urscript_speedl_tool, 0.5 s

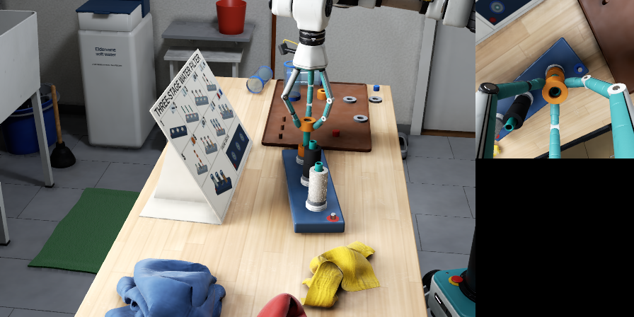R 173 683 1531, 0 100 0, 94 0 35, 34, tips 0 -23 199, 21 12 199, -21 12 199. Base. Camera 1642, 0 46 89, 100 0 0

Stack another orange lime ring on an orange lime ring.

speedl(in_tool([-0.001, 0.001, 0.069, -0.02, 0.00, 0.00]), a=5)
rq_move(226)
set_thumb([0.000, 0.000, 0.000])
set_index([0.000, 0.000, 0.000])
set_middle([0.000, 0.000, 0.000])
set_base([0.000, 0.000, 0.000])
